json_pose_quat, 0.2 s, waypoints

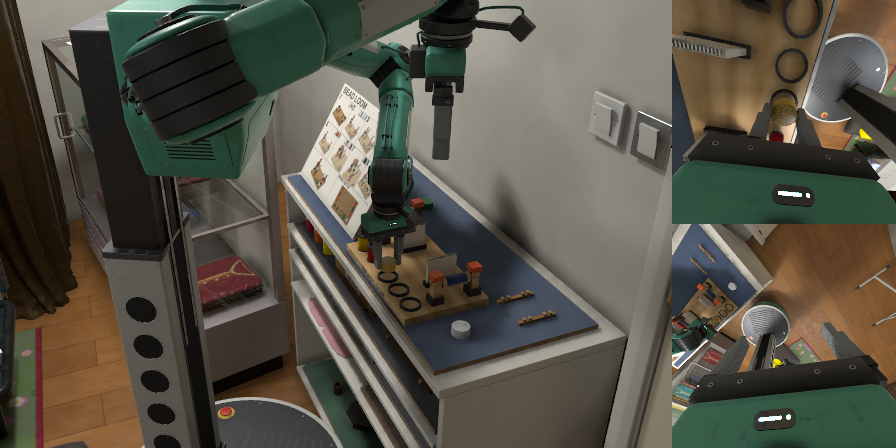R 467 -306 559, 0 0 -100, 0 -100 0, 110. L 368 131 76, 0 0 -100, -87 -49 0, 36. Base. Camera 460 -1191 911, -13 86 -49, 99 14 -2
{"right": {"position": [0.467, -0.306, 0.559], "rotation": [0.000, 1.000, 0.000, -0.001], "gripper": 0.110}, "left": {"position": [0.368, 0.131, 0.076], "rotation": [0.000, 0.864, -0.504, 0.003], "gripper": 0.036}, "base": [0.000, 0.000, 0.000]}

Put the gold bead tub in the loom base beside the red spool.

{"right": {"position": [0.467, -0.305, 0.559], "rotation": [0.000, 1.000, 0.000, 0.000]}, "left": {"position": [0.369, 0.131, 0.069], "gripper": 0.032}, "base": [0.000, 0.000, -0.001]}
